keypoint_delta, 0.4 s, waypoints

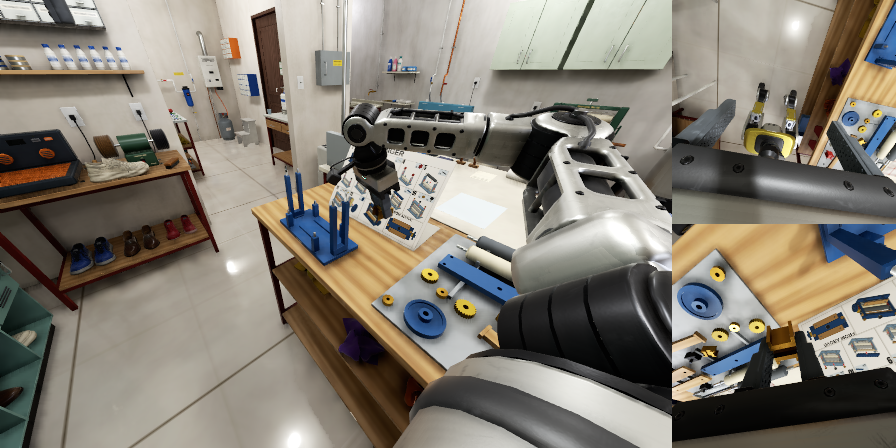R 114 279 471, 32 94 13, -40 1 92, 27. L -245 -40 180, 0 100 0, 77 0 64, 110. Base. Head -40 34. Camera 492, 0 56 83, 100 0 0

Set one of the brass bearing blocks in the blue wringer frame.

R409449554498500525485500507 L500500500
